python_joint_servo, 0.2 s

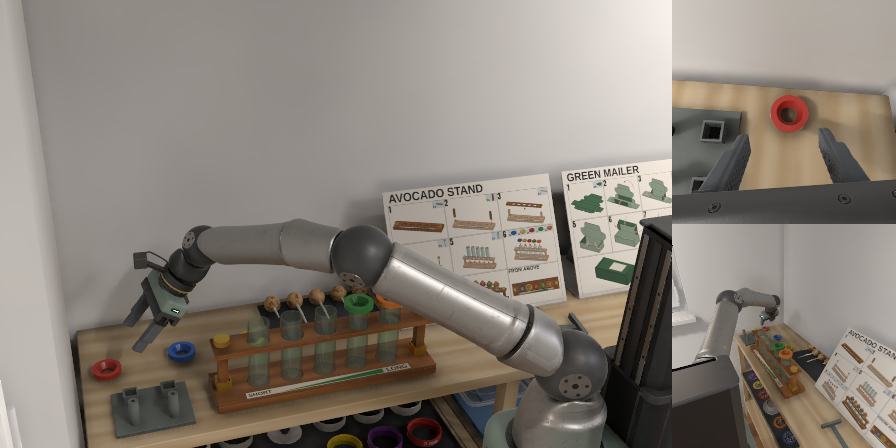R joints 24 60 -36 60 72 51 94, 687 -456 97, 61 -5 -79, 11 -98 15, 65. Torso joints 459. Base. Camera 765 865 985, -30 -84 -45, -95 33 3
arm.servo_j([0.425, 1.052, -0.629, 1.039, 1.252, 0.888, 1.637])
arm.gripper.move(0.065)
torso.move(0.459)
base.move(0.000, 0.000, 0.000)

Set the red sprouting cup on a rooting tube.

arm.servo_j([0.415, 1.112, -0.651, 0.997, 1.319, 0.846, 1.781])
